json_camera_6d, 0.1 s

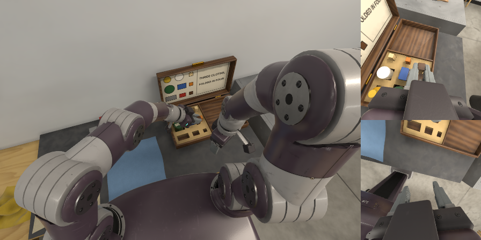R 146 88 633, 1 53 85, 72 -59 37, 61. L 81 -5 830, 67 13 73, 39 78 -49, 17. Base. Head -14 57. Camera 836, 0 -54 -84
{"right": {"position": [0.146, 0.088, 0.633], "rotation": [-0.698, -0.604, 0.384, 0.716, -0.593, 0.368], "gripper": 0.061}, "left": {"position": [0.081, -0.005, 0.830], "rotation": [0.630, -0.617, -0.471, 0.392, 0.777, -0.493], "gripper": 0.017}, "base": [0.000, 0.000, 0.000], "head": [-0.250, 1.000]}

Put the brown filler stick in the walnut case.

{"right": {"position": [0.146, 0.088, 0.633], "rotation": [-0.698, -0.604, 0.384, 0.716, -0.592, 0.369], "gripper": 0.061}, "left": {"position": [0.118, 0.006, 0.839], "rotation": [0.639, -0.583, -0.501, 0.335, 0.798, -0.501], "gripper": 0.012}, "base": [0.000, 0.000, 0.000], "head": [-0.250, 0.999]}
